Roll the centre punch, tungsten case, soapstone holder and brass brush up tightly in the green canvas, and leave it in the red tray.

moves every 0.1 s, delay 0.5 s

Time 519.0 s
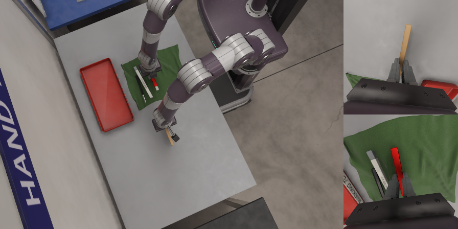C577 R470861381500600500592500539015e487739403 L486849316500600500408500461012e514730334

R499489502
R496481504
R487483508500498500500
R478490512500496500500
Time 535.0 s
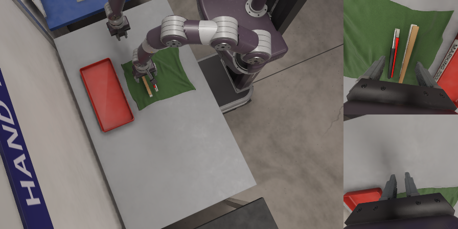C577 R434851427500600499592500539025e467732438 L462857379500600500408500461080e498740377

L499501499
L497500498500500500492
L496499497
L496499498
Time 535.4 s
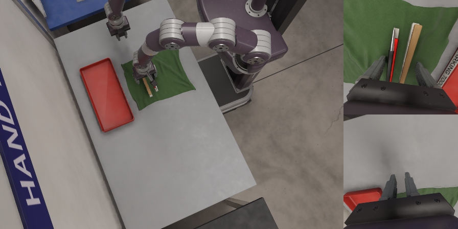C577 R434851427500600499592500539025e467732438 L462862378500600500408500461080e497745377

hold
hold
hold
L501499500500500500482
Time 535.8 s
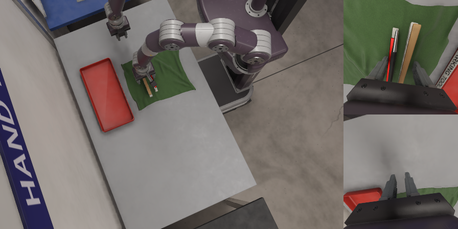C577 R434851427500600499592500539025e467732438 L461863378500600500408500461066e497746376

hold
hold
hold
L501500499500500500481
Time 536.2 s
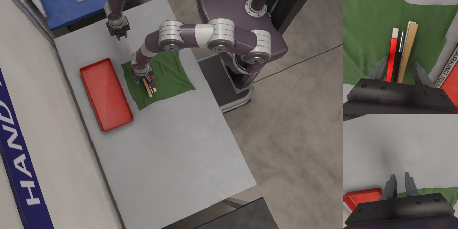C577 R434851427500600499592500539025e467732438 L460863378500600500408500461066e496746376

hold
hold
L502499500
hold
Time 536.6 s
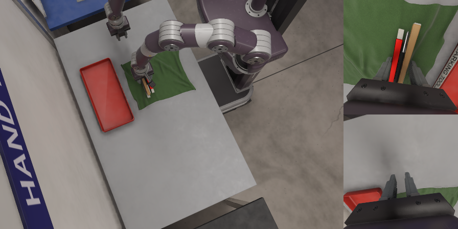C577 R434851427500600499592500539025e467732438 L460863378500600500408500461048e496746376

hold
hold
hold
hold
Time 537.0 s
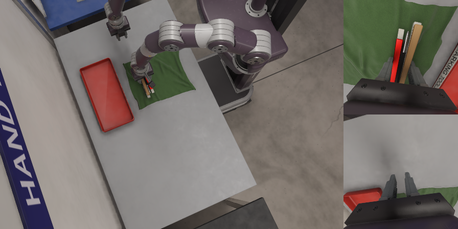C577 R434851427500600499592500539025e467732438 L460863377500600500408500461042e496747376

hold
hold
hold
hold
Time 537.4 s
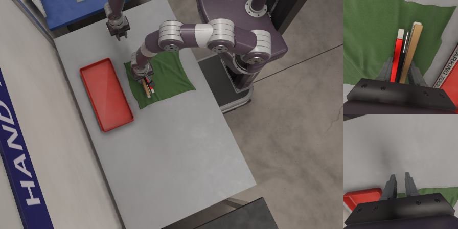C577 R434851427500600499592500539025e467732438 L460863378500600500408500461042e496746376

hold
hold
hold
hold
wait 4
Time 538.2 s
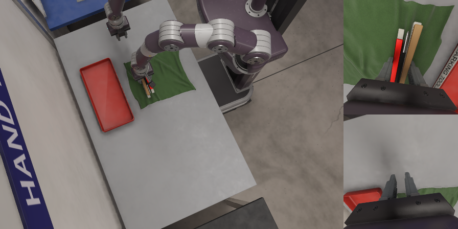C577 R434851427500600499592500539025e467732438 L460863378500600500408500461042e496746376

hold
hold
hold
L501499500500500501510
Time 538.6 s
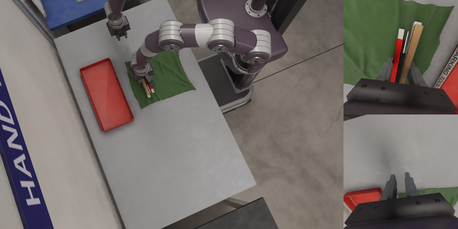C577 R434851427500600499592500539025e467732438 L460863378500600500408500461040e496746376

hold
hold
hold
L501495499
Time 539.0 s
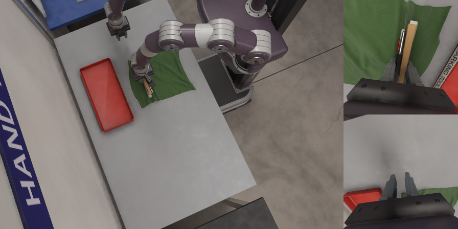C577 R434851427500600499592500539025e467732438 L460863378500600500408500461030e496747376

L501483499
L500472497500500500497
L499467489
L498472477500500499490
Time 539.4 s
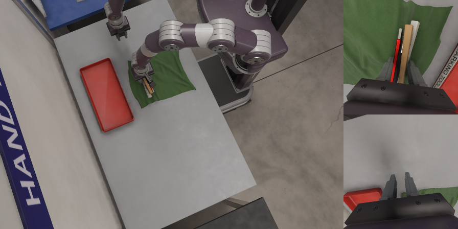C577 R434851427500600499592500539025e467732438 L460863378500600500408500461040e496746376

L495484463
R502499494 L494496454500500500494
R503499480 L492502451500500500500
R504499468 L493506454
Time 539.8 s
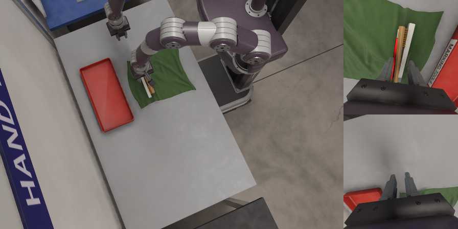C577 R434851427500600499592500539025e467732438 L460855377499600500408499461037e498741376

R504499464 L492510460
R504500464 L493511471
R504500464 L497506485
R504501465
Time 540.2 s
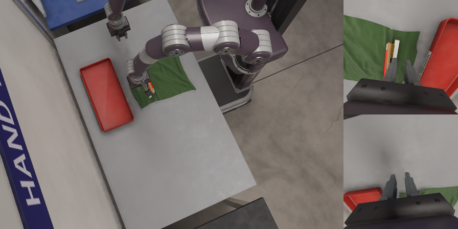C577 R434851426500600499592500539025e467732438 L458850364500600500408500461024e499737367

R505504468
R505506470
R505508472
R504508477
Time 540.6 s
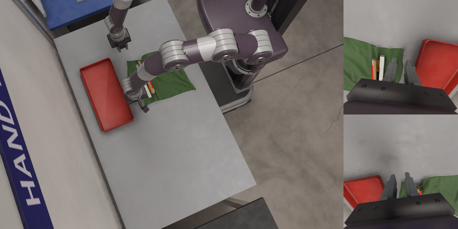C577 R436851410500600500592500539025e469734429 L454854347500600501408501461024e498743357

R503504487
hold
hold
hold
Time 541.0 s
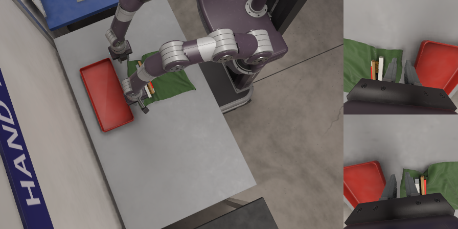C577 R437853397500600500592500539025e472739420 L455854346500600500408500461024e498744356

hold
hold
R500499501
hold
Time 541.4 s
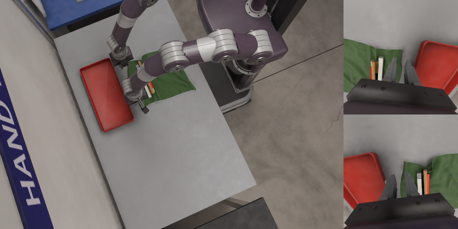C577 R438855392500600500592500539025e473742417 L454854346500600500408500461024e498744356

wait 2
R502492520 L514492488
R503486539 L527486475
R505486550 L535486469
R507491552 L536491468
R507495553 L535494466500500500500
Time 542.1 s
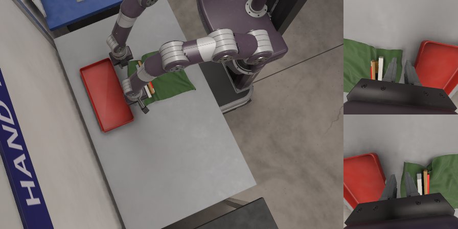C577 R438855393500600500592500539025e473742417 L454854346500600500408500461024e498744356

R507497549 L534497465
R505498532 L534497465
L533498467
L521498478
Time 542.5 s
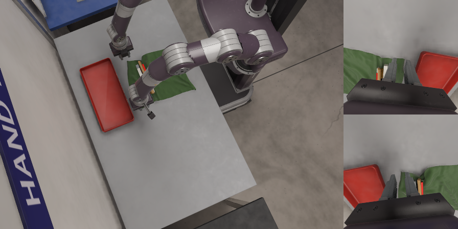C577 R439851405500600499592501539025e472735424 L463850338500600500408500461024e502737351

hold
L502499499
hold
L501499501
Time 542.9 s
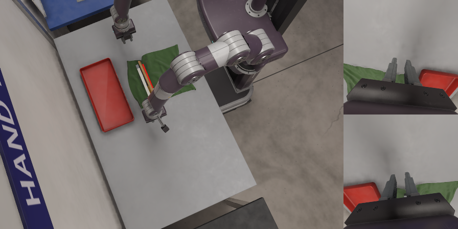C577 R441850423500600499592501539025e470729435 L477849324499600500408499461024e510732340

hold
L500499501
R501499501
hold
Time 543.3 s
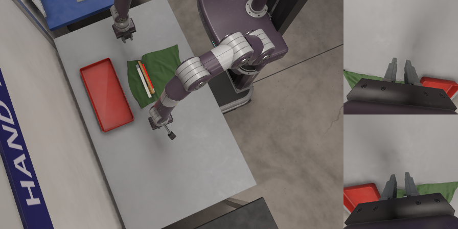C577 R441850423500600499592500539025e470730435 L482849318499600500408500461024e513731336

L501499501
hold
L501499501
R501500488500503501500 L492500509
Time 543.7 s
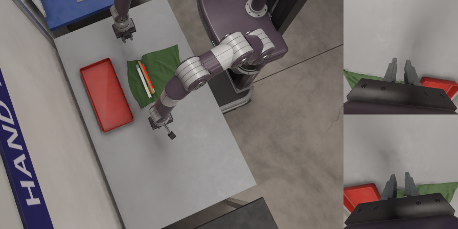C577 R441850424500600499592500539025e470729435 L482849318500600500408500461024e513731337

R500502467500509500500 L477501523
R500504452500513500500 L466502534
R501506449499515500500 L462502538
R504508454499515500500 L464503538
R506510462499515500500 L468505537
R505508473499511500500 L472507535
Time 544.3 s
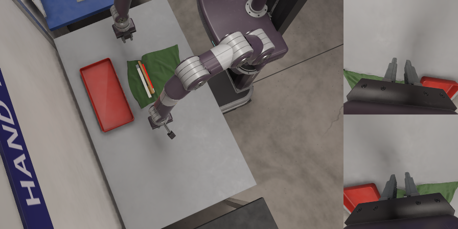C577 R441850422499600499593501538025e470730434 L481849320500600500408500461024e512732338

R503504487 L476510533
R501500497 L484508525
L493504513
hold
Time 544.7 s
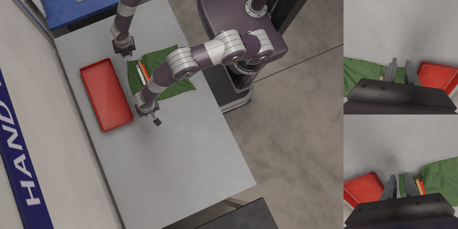C577 R441853403500600500598500519025e473736422 L466850334500600500408500461024e504736348

hold
hold
hold
R500506504 L502507497500496500500
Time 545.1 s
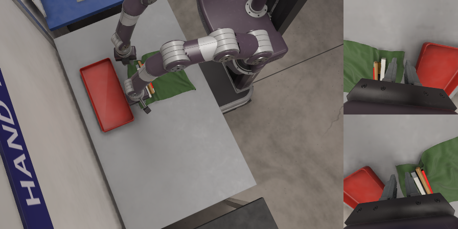C577 R442855395500600500600500509025e474739418 L457854346500600500408500461024e499742357

R499513506500499500500 L504514495500493500500
R499516505 L504516496500494500500
R500514502 L502514499
R501511501 L501511500
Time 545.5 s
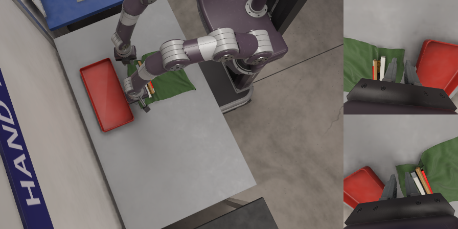C577 R442855396500600499600500509025e474739418 L456854348500600500408500461024e498743357

R501508501 L501508501
R501504500 L501503500
hold
L501499500
